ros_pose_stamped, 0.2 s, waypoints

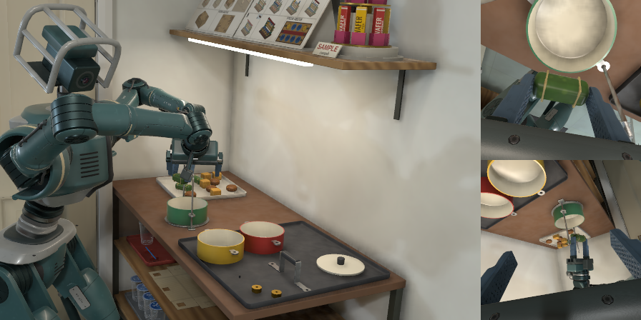R 399 -10 290, -22 68 -70, -95 -30 0, 110. L 247 349 160, -12 -17 -98, 84 -54 -1, 61. Base. Camera 842 -1462 725, -21 94 -26, 97 23 5
right_pose: {position: {x: 0.3989, y: -0.0095, z: 0.2900}, orientation: {x: -0.744, y: 0.544, z: 0.313, w: 0.230}}
right_gripper: {position: 0.1100}
left_pose: {position: {x: 0.2466, y: 0.3488, z: 0.1600}, orientation: {x: 0.872, y: 0.479, z: -0.093, w: 0.047}}
left_gripper: {position: 0.0614}
base: {forward: 0.0000, left: 0.0000, turn_left: 0.000}

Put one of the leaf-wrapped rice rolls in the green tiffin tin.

right_pose: {position: {x: 0.3987, y: -0.0096, z: 0.2902}, orientation: {x: -0.744, y: 0.544, z: 0.313, w: 0.230}}
left_pose: {position: {x: 0.2479, y: 0.3462, z: 0.1310}, orientation: {x: 0.872, y: 0.479, z: -0.091, w: 0.049}}
left_gripper: {position: 0.0606}
base: {forward: 0.0000, left: -0.0001, turn_left: 0.000}
